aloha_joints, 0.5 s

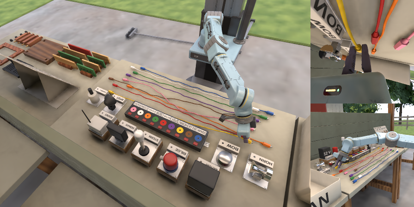R joints -15 78 56 32 -64 65 -78, 753 410 42, 27 41 -87, -94 -8 -33, 15. Torso joints 448. Camera 1246 317 768, -51 -38 -77, -51 86 -9
[-0.269, 1.361, 0.986, 0.560, -1.115, 1.132, -1.358, 0.21, 0.448]

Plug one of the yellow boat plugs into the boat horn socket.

[-0.330, 1.327, 0.884, 0.560, -1.239, 1.087, -1.697, 0.00, 0.448]
